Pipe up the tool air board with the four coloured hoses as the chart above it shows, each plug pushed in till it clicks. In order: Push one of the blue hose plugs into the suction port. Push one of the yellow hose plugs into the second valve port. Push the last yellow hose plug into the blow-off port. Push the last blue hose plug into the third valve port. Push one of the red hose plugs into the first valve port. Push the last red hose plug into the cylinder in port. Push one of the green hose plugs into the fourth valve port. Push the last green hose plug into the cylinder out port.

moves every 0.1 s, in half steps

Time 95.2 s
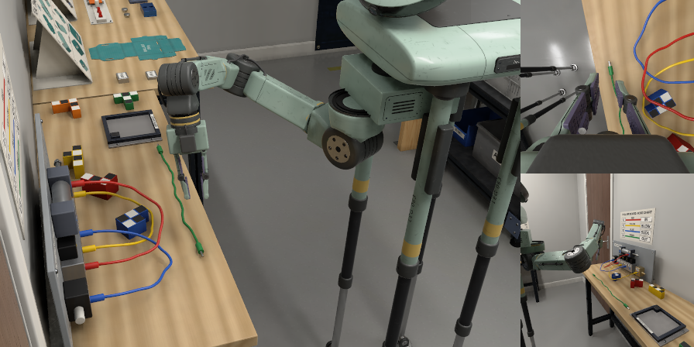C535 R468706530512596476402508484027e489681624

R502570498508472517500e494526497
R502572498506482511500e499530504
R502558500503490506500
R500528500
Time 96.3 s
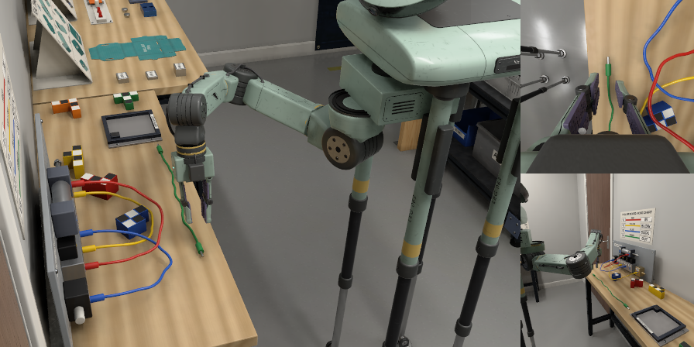C535 R468721530506598482405500469027e488687624

R497560492
R499574492500498500500e498536498
R499566494500498500500e498530500
R499552496e500522502
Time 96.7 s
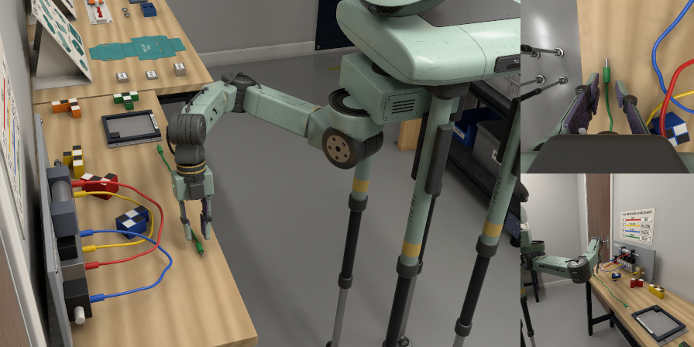C535 R468734528506598482405500468027e488694624

R501538496
R500518498
hold
R500504500500500500473
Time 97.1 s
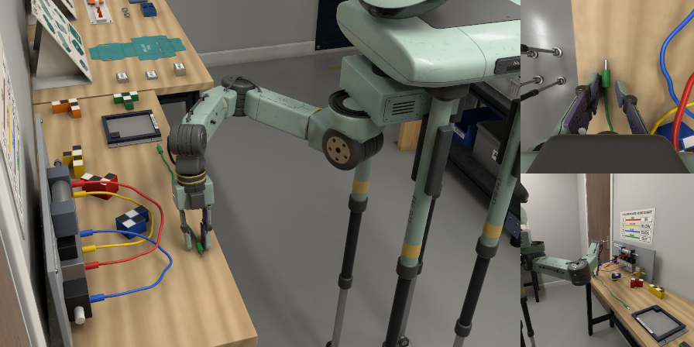C535 R468739528506598482405500468027e488696624

hold
hold
hold
hold
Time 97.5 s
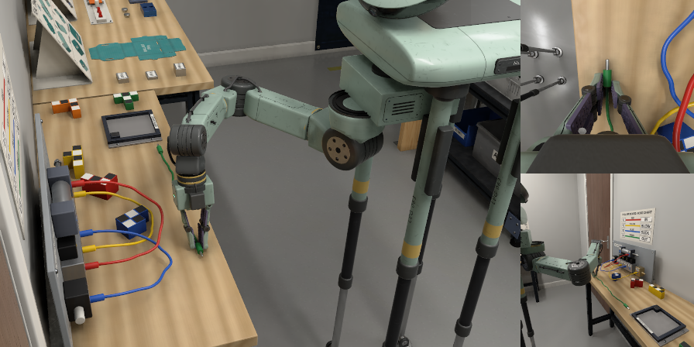C535 R468739528506598482405500468014e488696624

hold
hold
hold
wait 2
R496466499
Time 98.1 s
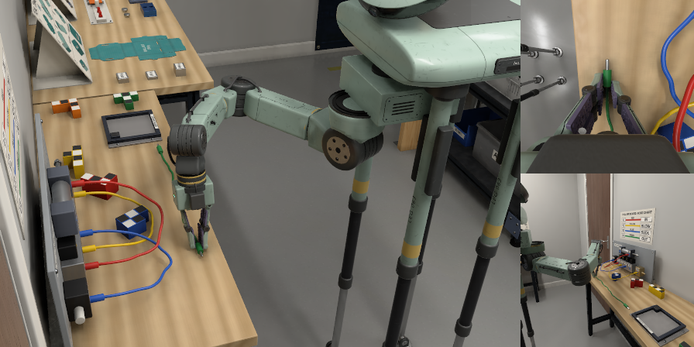C535 R468739528506598482405500468013e488696624

R490428499500502500500
R488406500497512492500e495454493
R488408502494522487500e500460498
R486418504492528483500e502470500
